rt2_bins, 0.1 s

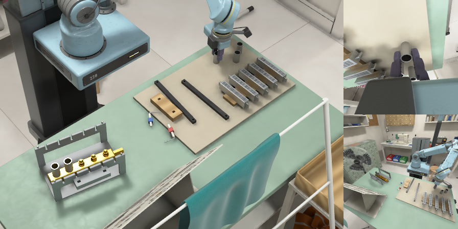R 466 278 47, 0 0 -100, -98 21 0, 21. Camera 1408 -803 1369, -48 45 -75, 66 75 3

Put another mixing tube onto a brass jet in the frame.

0 128 126 128 128 128 128 255
